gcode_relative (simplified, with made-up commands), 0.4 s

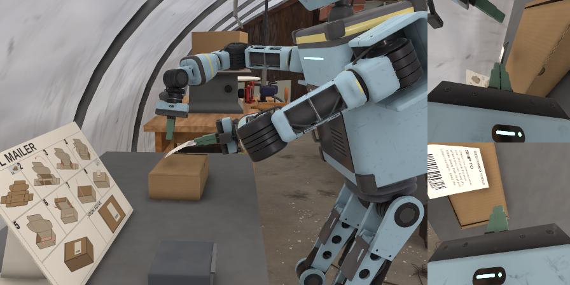R 571 -219 157, 13 23 -96, 98 -15 9, 0. L 470 -110 163, 96 -15 -23, -22 3 -97, 0. Base. Camera 487 1067 446, -6 -97 -24, -100 6 0

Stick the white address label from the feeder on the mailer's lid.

T2 G91 G1 X4.2 Y-27.4 Z-0.2 A0.0 B-0.1 C-0.3 S0.0
